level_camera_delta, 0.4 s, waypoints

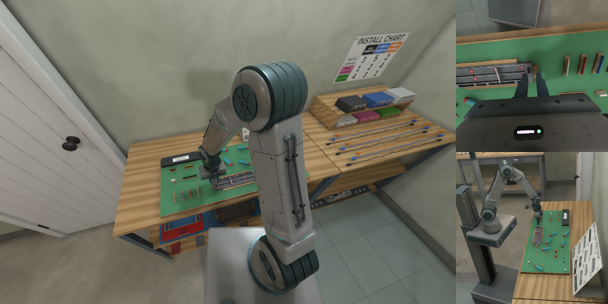R -66 645 377, 1 100 0, -96 1 -28, 16. Base. Camera 720, 0 75 66, 100 0 0

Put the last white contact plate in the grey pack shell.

R423512475500500501500 B500500500
